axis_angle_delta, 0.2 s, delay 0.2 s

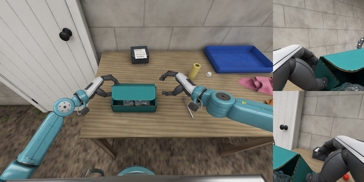R 476 -132 143, 30 66 -68, 88 7 46, 49, tips 16 16 124, 21 79 125, 4 80 125. L 485 92 118, 25 -76 -60, -84 15 -53, 28, tips 16 -28 122, 21 -70 124, 4 -72 124. Base. Head -1 53. Camera 134 -2 558, 60 -1 -80, -2 -100 0

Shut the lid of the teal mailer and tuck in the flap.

right position: -1.2 1.2 4.5; rotation: -0.71 0.55 -0.44 22.2; gripper: 6.2; thumb: -0.1 -0.9 0.1; index: 0.0 0.7 0.0; middle: 0.0 0.7 0.1
left position: 0.0 0.0 -0.1; rotation: 0.05 0.97 0.24 0.1; gripper: 1.3; thumb: 0.1 -0.2 0.0; index: 0.0 0.4 -0.1; middle: 0.0 0.2 0.0
base: 0.0 0.0 0.0
head: 0.2 0.0
